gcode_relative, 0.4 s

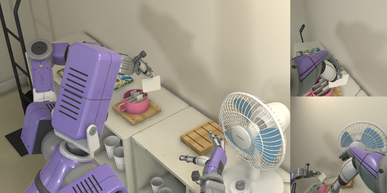R 426 -132 1180, -5 98 -20, 95 10 28, 96, tips 15 -12 123, 21 106 124, 4 106 125, -13 107 122. L 544 387 1116, 62 -11 -78, -21 -98 -2, 0, tips 15 -41 124, 24 -54 125, 6 -54 125, -10 -43 56. Camera -196 -1050 2168, 36 73 -58, 88 -48 -5

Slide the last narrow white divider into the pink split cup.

T2 G91 G1 X-39.4 Y64.5 Z-3.6 A0.4 B0.2 C15.2 S0.0
